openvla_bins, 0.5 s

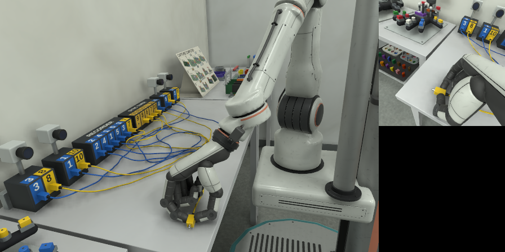R 5 222 624, 3 100 -1, -96 3 26, 1, tips 25 49 154, 26 82 157, 9 61 96, -14 58 86, -30 57 77. Base. Camera 429, -8 -93 -36

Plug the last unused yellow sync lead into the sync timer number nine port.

121 109 125 129 130 129 0 128 129 128 129 127 127 128 129 125 128 129 125 127 129 125 128 128 128
